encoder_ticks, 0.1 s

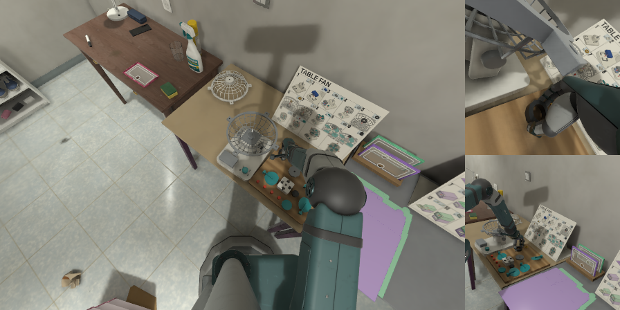R joints -77 69 81 -6 -1, 197 643 33, 1 0 -100, 21 98 0, 48, tips 15 15 124, 21 79 126, 4 77 125. Torso joints 715. Base. Head 90 65. Camera -60 234 884, 0 42 -91, 100 0 0
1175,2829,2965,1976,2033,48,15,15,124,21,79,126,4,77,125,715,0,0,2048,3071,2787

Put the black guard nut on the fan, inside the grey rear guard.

1175,2829,2965,1976,2033,32,15,19,124,21,77,126,4,76,125,715,0,0,2048,3071,2787
